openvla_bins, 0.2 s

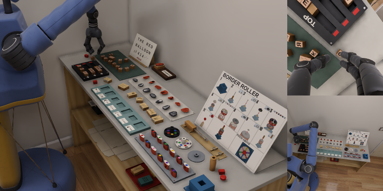R -329 -301 2431, -1 85 53, -94 -19 29, 28, tips 0 -26 177, 15 25 178, -15 25 178. Base. Camera 1065, 0 -85 -52

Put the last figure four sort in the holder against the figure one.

150 128 132 126 83 100 47 128 128 128 128 128 128 128 128 128 128 128 128
